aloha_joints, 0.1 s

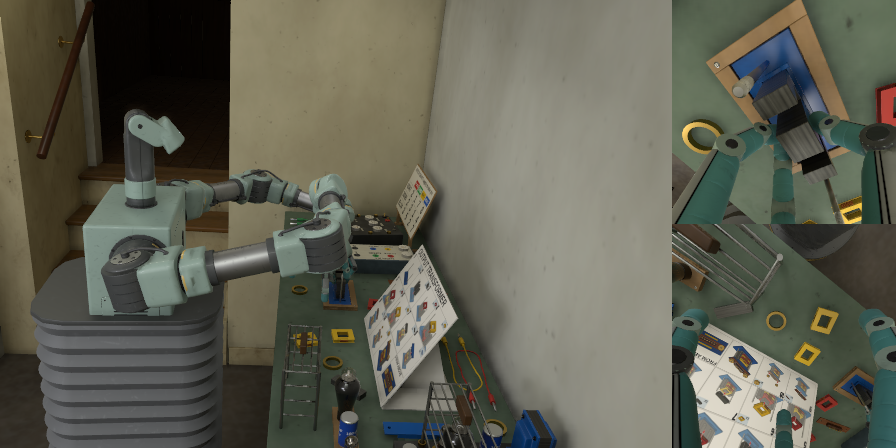R joints 104 5 -89 92 -113 112 140, 449 57 1106, 0 0 -100, 0 100 0, 142, tips 0 -82 147, 71 41 147, -71 41 147. L joints 83 54 -96 71 -118 92 -14, 552 447 912, 1 0 -100, 100 -7 1, 15, tips 0 34 146, 6 -4 146, -4 -4 147. Torso joints 417. Base. Camera 261 -1249 1779, 15 92 -36, 99 -13 8
[1.457, 0.948, -1.678, 1.245, -2.052, 1.609, -0.244, 0.10, 0.000, 0.034, 0.146, 0.006, -0.004, 0.146, -0.004, -0.004, 0.147, 1.807, 0.095, -1.548, 1.598, -1.979, 1.962, 2.441, 1.00, 0.000, -0.082, 0.147, 0.071, 0.041, 0.147, -0.071, 0.041, 0.147, 0.417, 0.000, 0.000, 0.000]

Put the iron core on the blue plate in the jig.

[1.453, 0.951, -1.675, 1.252, -2.055, 1.601, -0.237, 0.22, 0.000, 0.001, 0.131, -0.028, 0.016, 0.111, 0.032, 0.018, 0.109, 1.806, 0.097, -1.548, 1.599, -1.979, 1.962, 2.441, 1.00, 0.000, -0.082, 0.147, 0.071, 0.041, 0.147, -0.071, 0.041, 0.147, 0.417, 0.000, 0.000, 0.000]
